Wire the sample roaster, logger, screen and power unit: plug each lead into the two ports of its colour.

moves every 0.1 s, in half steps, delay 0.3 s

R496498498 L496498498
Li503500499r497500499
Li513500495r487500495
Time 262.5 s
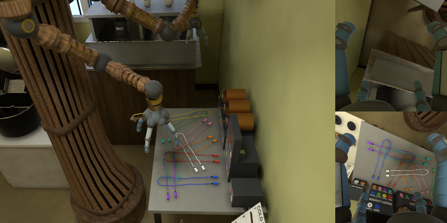C539 R478742498500600500543500590195t500390679i609500679m500609679r391500679e405678572 L536719717500600500457500410195t500610679i610500679m500390679r390500679e494660622

L496496498i523500489r477500489
Li529500483r471500483
Li523500484r477500484
Li513500490r487500490
Li506500495r493500494
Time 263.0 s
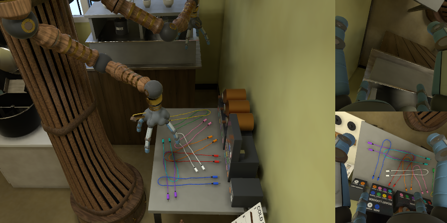C539 R478742498500600500543500590195t500390679i609500679m500609679r391500679e405678572 L537719717500600500457500410195t500610679i627500672m500390679r373500672e494660622

Li505500496r497500497
Lt500499500i503500497m500501500
Rt500506500i494500500m500494500r506500500 L496496498t500494500m500506500
R496496498t500512500i489500500m500489500r511500500 L496494498t500489500m500512500
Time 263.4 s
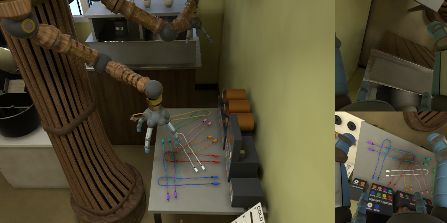C539 R478742498500600500543500590195t500390679i609500679m500609679r391500679e405678572 L537719717500600500457500410195t500610679i644500659m500390679r354500658e494659622

Rt500511500i489500500m500489500r511500500 Lt500489500m500512500
Rt500509500i489500500m500489500r511500500 Lt500491500m500511500
Rt500506500i489500500m500489500r511500500 Lt500494500m500511500
Rt500505500i489500500m500489500r511500500 Lt500495500m500511500
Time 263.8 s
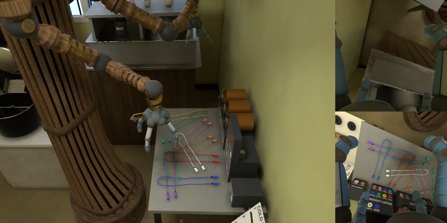C539 R478741498500600500543500590182t500399679i601500679m500601679r399500679e405677572 L537719717500600500457500410182t500601679i643500660m500399679r354500657e494659622

Rt500505500i489500500m500489500r511500500 Lt500495500m500511500
Rt500507500i489500500m500489500r511500500 Lt500493500m500511500
R496498500t500508500i489500500m500489500r511500500 Lt500492500m500511500
R494498499t500508500i489500500m500489500r511500500 L493494497t500492500m500512500
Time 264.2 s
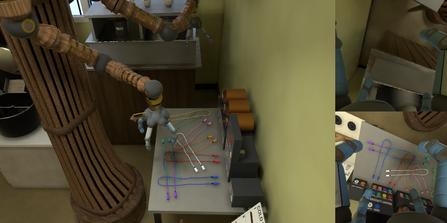C539 R478741498500600500543500590160t500408679i588500679m500588679r412500679e405677572 L537719717500600500457500410160t500592679i643500660m500413679r354500657e494659622

Rt500508500i489500500m500489500r511500500 Lt500492500m500512500
R494498498t500509500i489500500m500489500r511500500 Lt500492500m500512500
Rt500509500i488500500m500488500r512500500 Lt500492500m500512500
Rt500509500i488500500m500488500r512500500 Lt500492500m500512500
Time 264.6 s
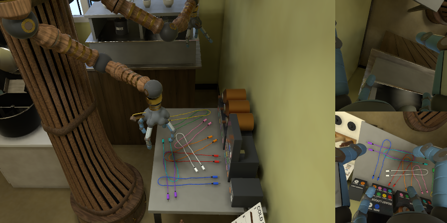C539 R478741498500600500543500590137t500417679i575500679m500575679r425500679e405678572 L536718717500600500457500410137t500583679i643500660m500426679r354500657e494659622

Rt500509500i488500500m500488500r512500500 Lt500492500m500512500
Rt500511500i487500500m500487500r513500500 Lt500489500m500512500 B501498501
Rt500512500i489500500m500489500r511500500 Lt500488500m500513499 B503489504
Rt500512500i494500500m500494500r506500500 Lt500488500m500513494 B507476508
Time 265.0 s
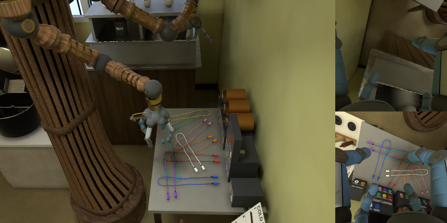C539 R478741498500600500543500590112t500429679i561500679m500561679r439500679e405678572 L536718717500600500457500410112t500573679i643500660m500441679r354500657e494659622

Rt500513500i496500500m500496500r504500500 Lt500487500m500512490 B510463511
Rt500504499i494500498m500494498r506500498 Lt500487500m500511487 B513453514
Rt500515495i476500491m500476491r524500491 Lt500487496m500511489 B516446517
Rt500504500i501500500m500500499r499500500 L493494495t500487490m500511494 B517442519
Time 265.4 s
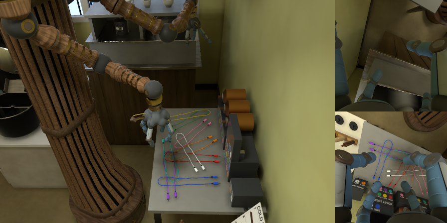C539 R479741495500600499541501591086t500443679i549500679m500549679r451500679e404678568 L533719714500600499459499409082t500558679i643500660m500457676r354500657e493659618

Rt500511498i490500497m500490497r510500497 Lt500489488m500511497 B517441519
Rt500497502i512500504m500513504r488500504 Lt500489488m500506499 B516444518
Lt500489493m500506500 B515450516
Rm500510503r490500503 Lt500491496m500505500 B512459514
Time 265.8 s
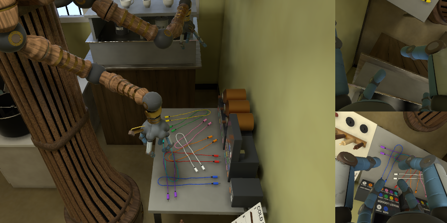C539 R478741473500600500537500593064t500454677i539500676m500538676r461500676e402678547 L521718696500600500464500407051t500541672i643500660m500470664r354500657e487660601

Lt500494499m500504500 B509469510
Lt500496500 B505482506
Lt500496500 B502493502
Lt500495500
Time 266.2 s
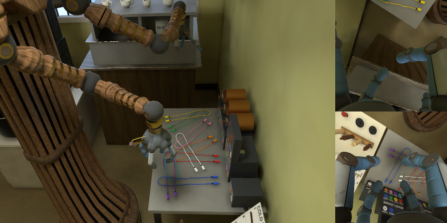C539 R481741459500600500532500595075t500452678i546500678m500547678r453500679e399677527 L513718683500600500468500405031t500528663i643500660m500478663r354500657e482659586

Lt500497498i503500498m500503498r501500501
Lt500498500i504500496m500499500r499500500
Lt500499500i503500497m500499500
Lm500499501
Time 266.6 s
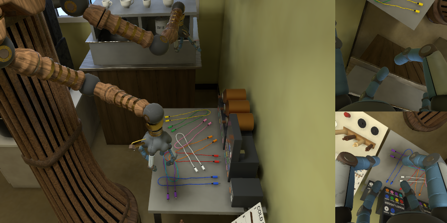C539 R481741457500600500531500595075t500452679i547500679m500548679r452500679e399677522 L512718681500600500469500405024t500523663i643500660m500479663r354500657e482659582

hold
hold
hold
hold
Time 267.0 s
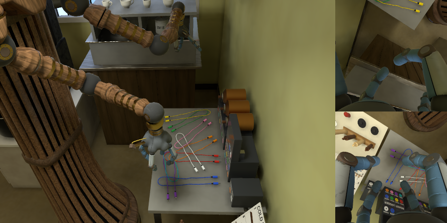C539 R481741457500600500531500595075t500452679i547500679m500548679r452500679e399678522 L512718681500600500469500405023t500521663i646500657m500479663r355500658e481660582

R497498501
R497498497
R499496493
R504492491499500497500
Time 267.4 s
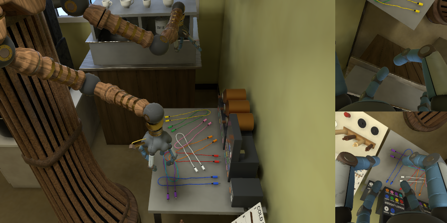C539 R481741457500600500531500595075t500452679i547500679m500548679r452500679e399678522 L512718681500600500469500405023t500521663i646500657m500479663r355500659e482659582

R508488492
R510486491497500497500
R513482490497500497500 L496498498
R516478487498500495500
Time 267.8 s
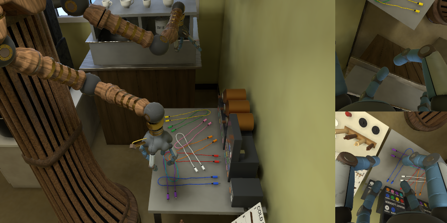C539 R482740456501600499531500595075t500452679i547500679m500548679r452500679e400678522 L512718681500600500469500405023t500521663i646500657m500479663r355500659e481659582

R520474485496500494500e514500488
R521472483494498493500e513502486
R523468482494498493500e514500487
R527464479495500491500e519498486
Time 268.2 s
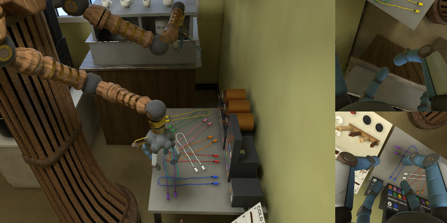C539 R486736454504600497531501595075t500452679i547500679m500548679r452500679e402677521 L512718681500600500469500405023t500521663i646500657m500479663r355500659e481660582

R529460478495500491500e520496485
R531456479493498491500e520496485
R532454477491498490500e520496485
R533450475491498490500e522498484
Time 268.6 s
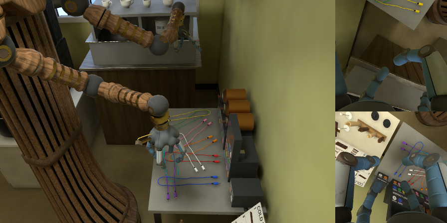C539 R492729450509599493531504595075t500452679i547500679m500548679r452500679e404677518 L512718681500600500469500405023t500521663i646500657m500479663r355500659e481660582

R533446475492498488500e524496480
R533442473492500488500e522496479
R536440472490500489500e523496477
R534438471488498488500e523498477
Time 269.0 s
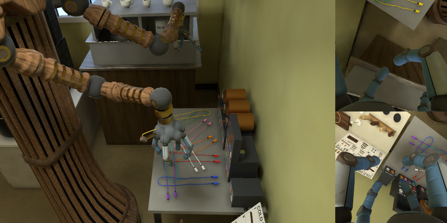C539 R501718445516598488530507595075t500452679i547500679m500548679r452500679e408677515 L512718681500600500469500405023t500521663i646500657m500479663r355500659e481660582

R534434471488498486500e523498477
R534430471488498486500e524498474
R532428472486498487500e523496471
R530426471486498487500e521496472
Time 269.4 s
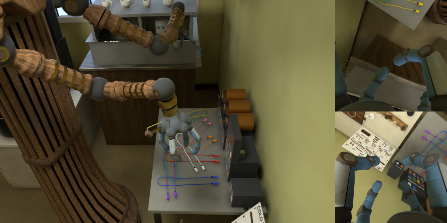C539 R509705439524595480530512595075t500452679i547500679m500548679r452500679e413676510 L512718681500600500469500405023t500521663i646500657m500479663r355500659e481660582

R529424473487496486500e522498470
R529424473484496487500e522498468
R528422475484496487500e522498468
R525420478484496487500e521498466
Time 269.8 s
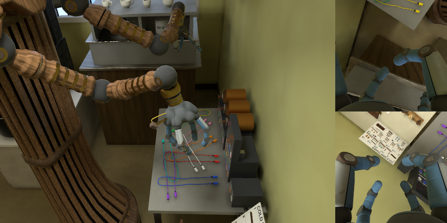C539 R518689433532590471530519594075t500452679i547500679m500548679r452500679e418676504 L512718681500600500469500405023t500521663i646500657m500479663r355500659e481659582

R522420479484496487500e520498465
R521422483481496488500e518498464
R520422485481496488500e517500461
R516422487481496488500e517500461
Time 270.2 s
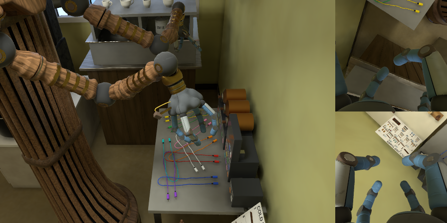C539 R525672428541583462529528592075t500452679i547500679m500548679r452500679e422675497 L512718681500600500469500405023t500521663i646500657m500479663r355500659e481660582

R515424491481496488500e517500461
R514426493481496489500e515500461
R512428497479494489500e512500457
R509432500479494489500e509502458
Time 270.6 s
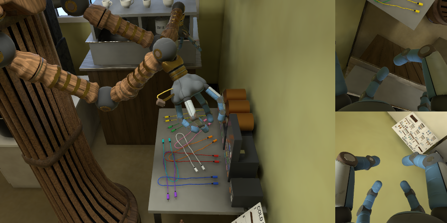C539 R530654425549573453529538588075t500452679i547500679m500548679r452500679e426675489 L512718681500600500469500405023t500521663i646500657m500479663r355500659e481660582

R506438502480494491500e509502458
R506442507479494493500e508500456
R507446509479494493500e506502455
R507452514479492493500e504504456
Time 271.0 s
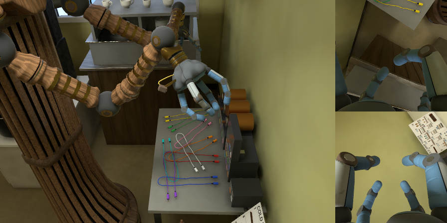C539 R533639424556561444529549582075t500452679i547500679m500548679r452500679e429676480 L512718681500600500469500405023t500521663i646500657m500479663r355500659e481660582

R505458518479492493500e501504457
R506464522479492493500e501504457
R505472524481492494500e499504456
R504480526482490497500e498504455
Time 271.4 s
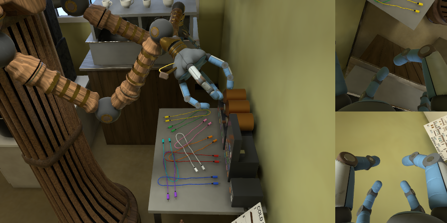C539 R536627427561549438527560575075t500452679i547500679m500548679r452500679e430676471 L512718681500600500469500405023t500521663i646500657m500479663r355500659e481660582

R504486526481490498500e496504455
R503494528481490498500e496506455
R503500529481490498500e493506456
R502508531480490500500e490506457
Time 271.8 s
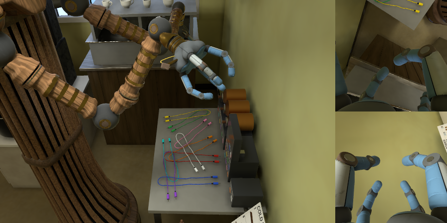C539 R538621433566537435525570566075t500452679i547500679m500548679r452500679e430677461 L512718681500600500469500405023t500521663i646500657m500479663r355500659e481659582

R499516532482490501500e490504458
R497522532484490502500e488506458
R496528529483488504500e488504458
R496532529483488504500e487504460
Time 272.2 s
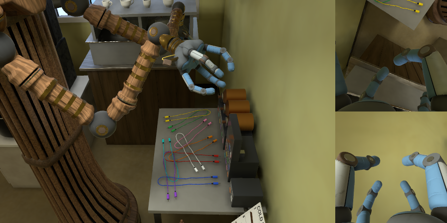C539 R539622441571527435521580557075t500452679i547500679m500548679r452500679e428679452 L512718681500600500469500405023t500521663i646500657m500479663r355500659e482660582

R500532530485488504500e490500458
R504528530486486503500e494494454
R511520531487482501500e498486449
R518516529488478502500e502480444
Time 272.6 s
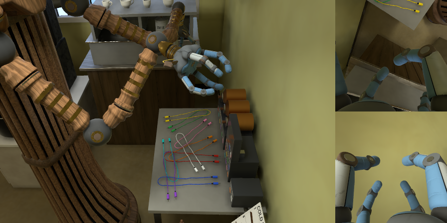C539 R540629448576521438515587547075t500452679i547500679m500548679r452500679e424681443 L512718681500600500469500405023t500521663i646500657m500479663r355500659e481660582

R519518526488478502500e504476441
R516524522488478502500e503474438
R514530519489478504500e498472438
R508526512487478505500e497468436
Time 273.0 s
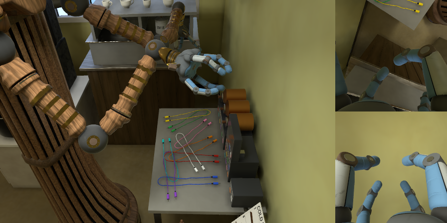C539 R544633455583515446508592539075t500452679i547500679m500548679r452500679e423679432 L512718681500600500469500405023t500521663i646500657m500479663r355500659e481659582

R503514503481480505500e499462432
R497496497477482503500e500454428
R494482493474482500500e500448428
R491478490472484499500e499446432
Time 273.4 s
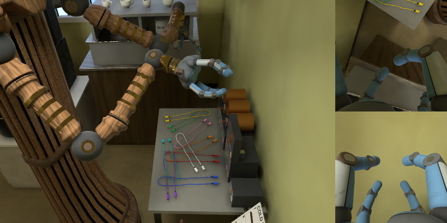C539 R547640460590512458501596530076t500452679i547500679m500548679r452500679e422674418 L512718681500600500469500405023t500521663i646500657m500479663r355500659e482659582

R488482486471486501500e497446436
R487484486471488503500e494446439
R483492484472488503500e490448443
R482500481472488503500e486450446
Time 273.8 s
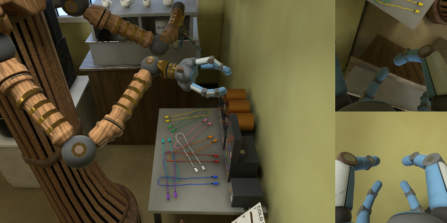C539 R547637459594504467499600509076t500452679i547500679m500548679r452500679e421664402 L512718681500600500469500405023t500521663i646500657m500479663r355500659e481660582

R482506477472490503500e484450447
R480510476473492506500e483450449
R476516474475492507500e481452453
R477522473477492508500e480454456
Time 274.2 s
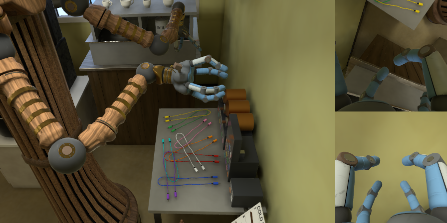C539 R544636456597500475497599487076t500452679i547500679m500548679r452500679e418653389 L512718681500600500469500405023t500521663i646500657m500479663r355500659e481659582

R476524470478494510500e477456457
R475526467478494510500e477456462
R475528467479494508500e476458464
R473528467481496509500e477460468
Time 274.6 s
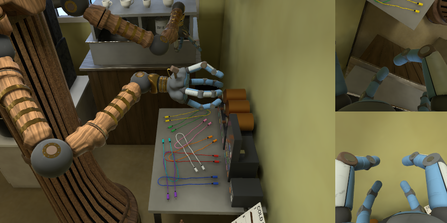C539 R540640451598500481494594468076t500452679i547500679m500548679r452500679e413643378 L512718681500600500469500405023t500521663i646500657m500479663r355500659e481659582

R473528467483496510500e479462473
R474528465483496510500e477462473
R473528467484496511500e476466474
R473526467487498510500e479468478
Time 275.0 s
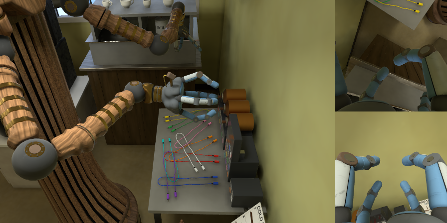C539 R535647444599504484489588453076t500452679i547500679m500548679r452500679e407634370 L512718681500600500469500405023t500521663i646500657m500479663r355500659e482659582

R473526467487498510500e480468481
R474524469488498508500e483470484
R475522472490498509500
R476522474490500509500
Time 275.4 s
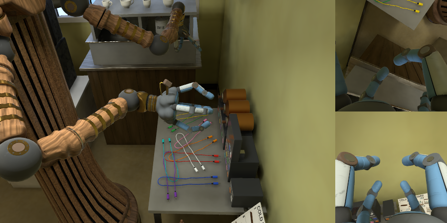C539 R530653437599509486484581443076t500452679i547500679m500548679r452500679e401626364 L512718681500600500469500405023t500521663i646500657m500479663r355500659e482659582

R478518475491500507500
R480516476493500506500
R483514479496500505500
R485512485496500505500
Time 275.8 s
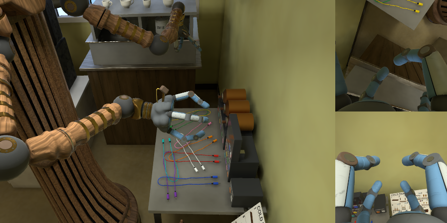C539 R525659431598514486480574436076t500452679i547500679m500548679r452500679e397620360 L512718681500600500469500405023t500521663i646500657m500479663r355500659e481659582

R486510487496500505500
R490506489497500503500
R492502492
R493500497
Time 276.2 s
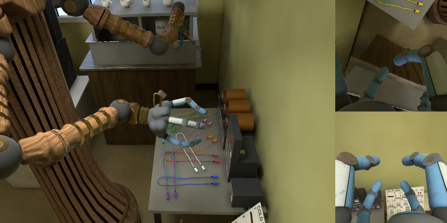C539 R522662427598517485478571433076t500452679i547500679m500548679r452500679e394618358 L512718681500600500469500405023t500521663i646500657m500479663r355500659e481659582

hold
hold
hold
hold
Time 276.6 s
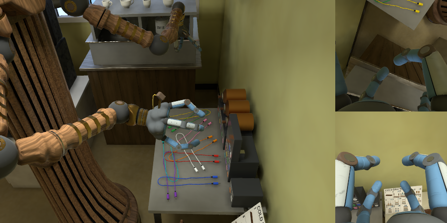C539 R521663426597517485477570432076t500452679i547500679m500548679r452500679e392617357 L512718681500600500469500405023t500521663i646500657m500479663r355500659e481659582

L496496500
L495494502
L495494507502500501500
L494492508504498502500
L492488509504498500500e497506503
L490486513504498500500e493510506
L489486515506498502500e494508508
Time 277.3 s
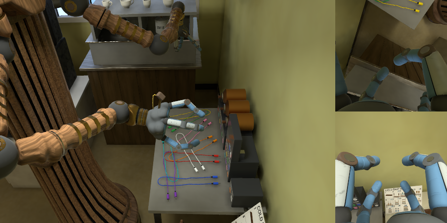C539 R521663426597517485477570432076t500452679i547500679m500548679r452500679e392617357 L511718682500600500469500405023t500521663i646500657m500479663r355500659e482659583

L490484518506498502500e494506508
L489482519506498501500e493508510
L486480522508498501500e493510510
L485476524510498502500e493510512
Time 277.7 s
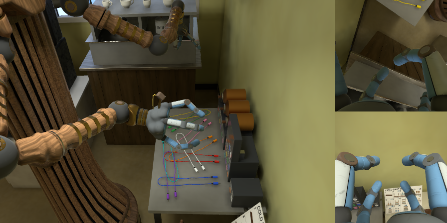C539 R521663426597517485477570432076t500452679i547500679m500548679r452500679e392617357 L510715685498600504470503405023t500521663i646500657m500479663r355500659e480661584

L485474524510498502500e490510513
L485474524509496504500e490510513
R496500498 L485474524509496504500e489512515
L485472524510498502500e487514514
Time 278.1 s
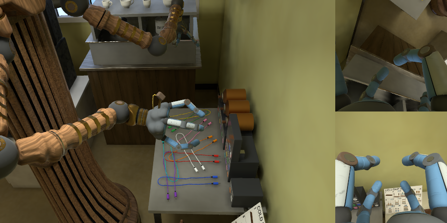C539 R521663426597517485477570432076t500452679i547500679m500548679r452500679e392617357 L508711690497599510472508404023t500521663i646500657m500479663r355500659e479663587

L485470524512498503500e486516513
L485470524512498503500e485516515
L486468522512498503500e485516515
L485468520514498504500e483518514
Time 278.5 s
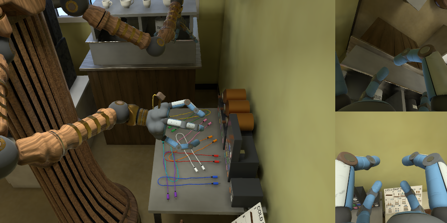C539 R521663426597517485477570432076t500452679i547500679m500548679r452500679e392617357 L505706696494598516473514405023t500521663i646500657m500479663r355500659e476666590

L485468520514496504500e480518515
L488470517513498506500e479518517
L487472514513498506500e478520516
L488472512515498505500e477520514
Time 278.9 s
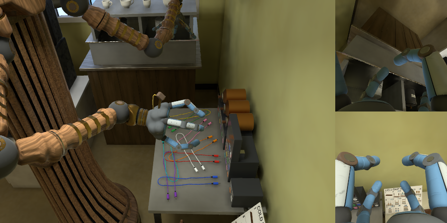C539 R521663426597517485477570432076t500452679i547500679m500548679r452500679e392617357 L503699701491596526475522406023t500521663i646500657m500479663r355500659e472669594

L490472509515500505500e475520513
L491474505513500506500e474522515
L493478501513500506500e474522515
L496478498514500504500e473522512
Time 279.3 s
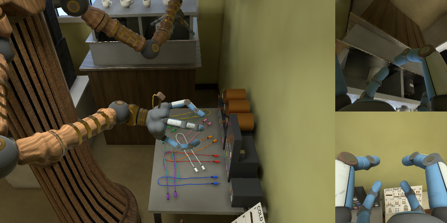C539 R521663426597517485477570432076t500452679i547500679m500548679r452500679e392617357 L500693705486593535475531408023t500521663i646500657m500479663r355500659e467674598

L500478496514500502500e471522511
L504480491514502502500e471522511
L513480486515502500500e473520508
L519480480515502496500e473520506
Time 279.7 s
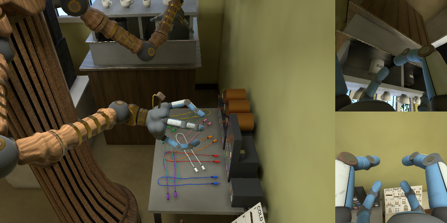C539 R521663426597517485477570432076t500452679i547500679m500548679r452500679e392617357 L500688706482588544474539412023t500521663i646500657m500479663r355500659e461679601

L526478474517502492500e474520504
L534478467516504487500e473518501
L541474461516504483500e475516502
L548474453515506480500e476516500
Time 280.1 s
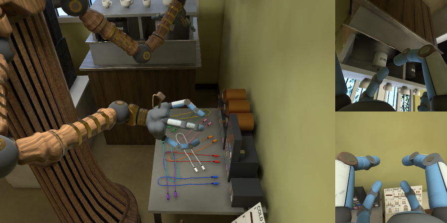C539 R521663426597517485477570432076t500452679i547500679m500548679r452500679e392617358 L503684704483582554473549417023t500521663i646500657m500479663r355500659e455683604

L555476443514508478500e477516499
L559476434511508474500e477516499
L559480425509510474500e477516497
L556484415507512473500e476516496
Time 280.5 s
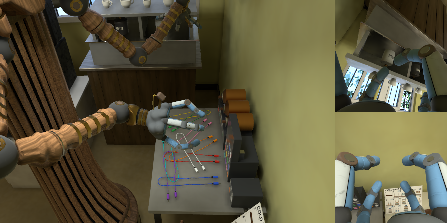C539 R521663426597517485477570432076t500452679i547500679m500548679r452500679e393617358 L513679696494576565477562425023t500521663i646500657m500479663r355500659e448688604

L556490405503514473500e476516494
L553496397499514471500e476516494
L548500388497514472500e475516493
L543504379494516473500e474516491
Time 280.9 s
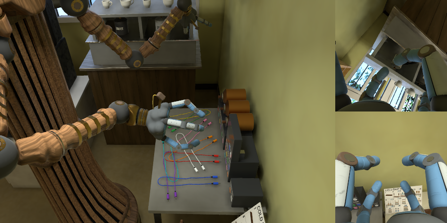C539 R521663426597517485477570432076t500452679i547500679m500548679r452500679e393617358 L528674680513570570485571432023t500521663i646500657m500479663r355500659e443691603

L538508372489518476500e474516491
L531512363486520477500e474516489
L522514357484520478500e474514489
L517518350481520479500e476514490
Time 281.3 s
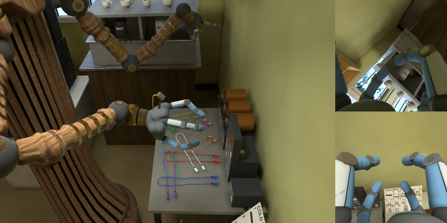C539 R521663426597517485477570432076t500452679i547500679m500548679r452500679e392617358 L540674656534566567493573432023t500521663i646500657m500479663r355500659e437695602

L513514349479522482500e479510493
L509512349478524486500e486506498
L508508351479528489500e491502505
L509504353481532489500e501498513
